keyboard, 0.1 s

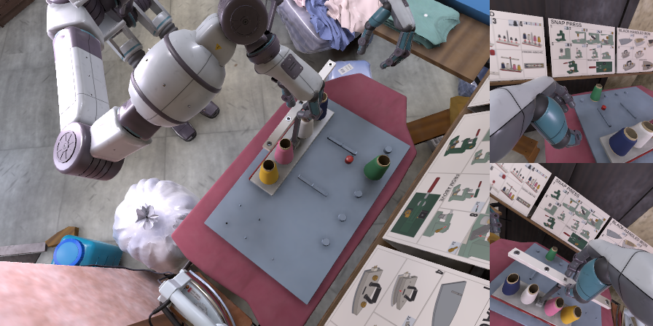R 73 650 374, 3 100 -1, 79 -3 -62, 14, tips 21 41 153, 34 75 154, 9 76 153. L 305 754 583, -38 80 -46, -77 0 64, 54, tips 21 -21 153, 34 -95 154, 9 -95 155. Base. Camera 1736, -7 94 34, 100 8 0

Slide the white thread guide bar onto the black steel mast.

R> d1 f3 x14
